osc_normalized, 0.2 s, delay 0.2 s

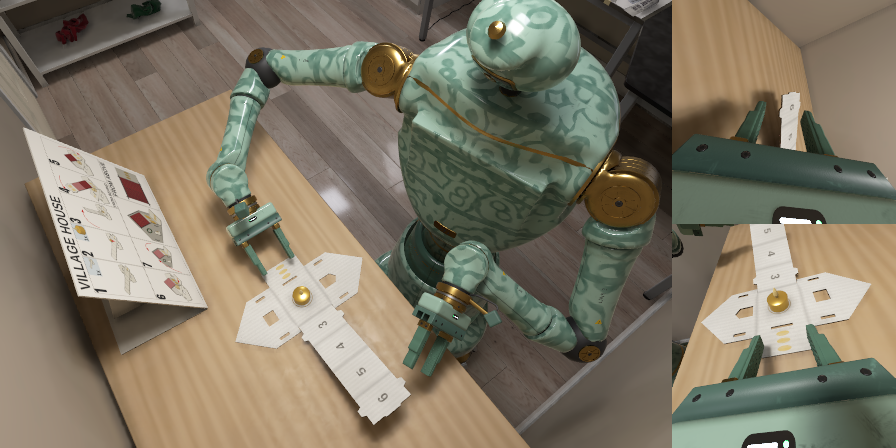R 472 -245 32, 22 82 -52, 97 -25 1, 60. L 480 128 95, 93 15 -35, 37 -54 76, 50. Base. Camera 735 143 931, -40 -33 -85, -63 78 0

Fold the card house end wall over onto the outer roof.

[-0.010, 0.017, -0.048, 0.000, 0.000, -0.014, -0.09, 0.104, -0.028, -0.058, 0.001, 0.010, 0.001, 0.09, 0.000, 0.000, 0.000]
